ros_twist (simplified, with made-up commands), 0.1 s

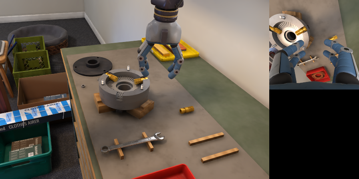R 906 153 151, -1 0 -100, 91 -42 -1, 55, tips 18 -36 146, 18 36 147, -18 35 147, -18 -35 147. Base. Camera 617 -377 483, 31 77 -56, 94 -35 4

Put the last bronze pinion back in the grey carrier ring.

twist: {linear: {x: 0.173, y: -0.134, z: -0.047}, angular: {x: 0.01, y: 0.02, z: 0.81}}
gripper: {position: 0.056}
thumb: {thumb_x: 0.000, thumb_y: 0.000, thumb_z: 0.000}
index: {index_x: 0.000, index_y: 0.000, index_z: 0.000}
middle: {middle_x: 0.000, middle_y: 0.000, middle_z: 0.000}
ring: {ring_x: 0.000, ring_y: 0.000, ring_z: 0.000}
cmd_vel: {linear: {x: 0.000, y: 0.000}, angular: {z: 0.00}}
